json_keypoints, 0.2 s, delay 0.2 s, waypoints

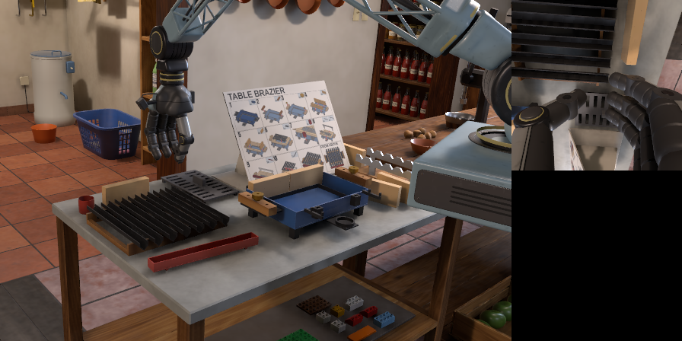R 851 20 142, -2 0 -100, 96 -27 -2, 29, tips 0 -27 176, 30 26 178, 0 25 178, -30 26 178. Base. Camera -73 1109 599, 49 -80 -33, -84 -54 5
{"arm": {"points": [853.9, 20.1, 262.0, 827.4, 26.6, 142.6, 874.7, 13.6, 141.5], "thumb": [0.0, -27.2, 175.8], "index": [30.3, 25.7, 177.9], "middle": [0.0, 25.1, 177.6], "ring": [-30.3, 25.5, 178.1]}, "base": [0.0, 0.0, 0.000]}

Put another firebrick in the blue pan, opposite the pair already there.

{"arm": {"points": [925.3, 88.5, 250.7, 901.6, 94.0, 130.6, 949.2, 81.0, 130.7], "thumb": [0.0, -27.0, 175.4], "index": [30.3, 25.0, 178.2], "middle": [0.0, 25.2, 177.6], "ring": [-30.3, 25.0, 177.9]}, "base": [0.0, 0.0, -0.001]}
